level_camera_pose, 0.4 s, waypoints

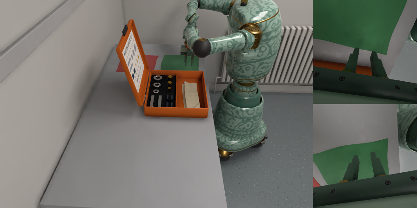R 222 784 1628, 0 100 0, 99 0 -13, 28. L 190 794 1404, 0 100 0, 99 0 -13, 28. Base. Camera 861, -2 62 78, 100 2 0
R556696657500600500599500487028 L548699601500600500599500487028 B500500500

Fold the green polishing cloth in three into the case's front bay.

R552706657499600500599501486028 L545708601500600500599500485028
